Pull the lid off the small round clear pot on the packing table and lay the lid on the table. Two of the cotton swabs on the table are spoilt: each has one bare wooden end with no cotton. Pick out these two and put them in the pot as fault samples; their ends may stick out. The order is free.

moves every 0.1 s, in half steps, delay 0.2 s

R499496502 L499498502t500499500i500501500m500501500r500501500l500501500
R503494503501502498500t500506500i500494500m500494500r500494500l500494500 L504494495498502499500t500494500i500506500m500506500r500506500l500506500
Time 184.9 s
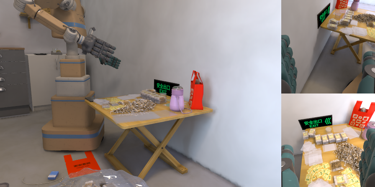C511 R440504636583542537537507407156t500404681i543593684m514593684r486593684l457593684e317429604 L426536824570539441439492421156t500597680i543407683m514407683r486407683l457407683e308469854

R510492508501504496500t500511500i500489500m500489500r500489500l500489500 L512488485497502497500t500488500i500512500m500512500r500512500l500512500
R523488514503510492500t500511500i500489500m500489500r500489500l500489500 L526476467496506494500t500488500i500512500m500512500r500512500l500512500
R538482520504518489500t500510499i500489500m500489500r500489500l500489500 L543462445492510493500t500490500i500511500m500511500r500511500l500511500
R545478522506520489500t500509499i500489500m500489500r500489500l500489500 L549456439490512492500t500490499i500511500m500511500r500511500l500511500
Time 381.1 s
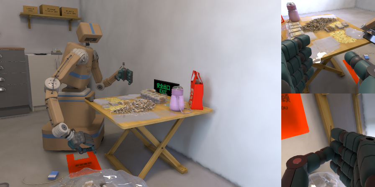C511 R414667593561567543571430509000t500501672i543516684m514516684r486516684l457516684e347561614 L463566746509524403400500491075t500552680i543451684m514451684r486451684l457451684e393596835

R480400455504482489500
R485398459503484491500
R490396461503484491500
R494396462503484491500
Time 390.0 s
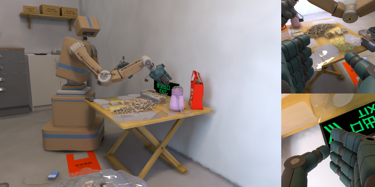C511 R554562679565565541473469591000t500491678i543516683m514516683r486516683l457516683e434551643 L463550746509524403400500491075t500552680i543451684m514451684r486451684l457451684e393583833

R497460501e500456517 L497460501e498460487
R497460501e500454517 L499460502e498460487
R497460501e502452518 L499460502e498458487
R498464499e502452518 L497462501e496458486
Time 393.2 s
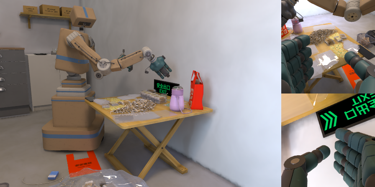C511 R554547679564565540473470591010t500491678i543527684m514527684r486527684l457527684e433530648 L463535746509524403400499491075t500552680i543451684m514451684r486451684l457451684e390564828

hold
Rt500506497
Rt500506497
Rt500506497
Rt500506497
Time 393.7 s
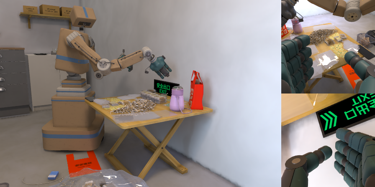C511 R554547679564565540473470591005t500496675i543527684m514527684r486527684l457527684e433530648 L463535746509524403400499491075t500552680i543451684m514451684r486451684l457451684e390564828

Rt500505497
hold
hold
hold
R487500489502502501500
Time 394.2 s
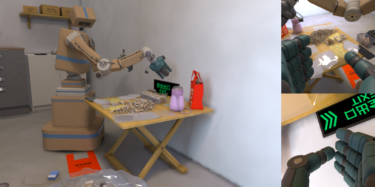C511 R554547679564565540473470591000t500502672i543527684m514527684r486527684l457527684e433530648 L463535746509524403400499491075t500552680i543451684m514451684r486451684l457451684e390564828

R475504474503504503500
R460510452506506508500
R448514437511510512500
R439520428512512513500
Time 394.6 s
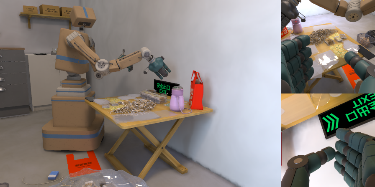C511 R551548675564566540476467591000t500503672i543527684m514527684r486527684l457527684e430531646 L463535746509524403400499491075t500552680i543451684m514451684r486451684l457451684e390564828

R435518426511512512500
R435516426510512514500
R435516426510512514500
R435516426510512514500
